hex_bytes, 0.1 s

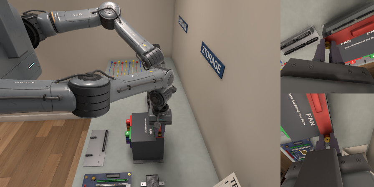R 61 613 555, 0 100 0, 100 0 -4, 17. L 58 613 739, 0 100 0, -59 0 -81, 17. Base. Camera 806, -2 58 82, 100 4 0

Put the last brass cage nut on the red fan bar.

8008008008007FFADDFEC8008008008057FCADBFF6800800800
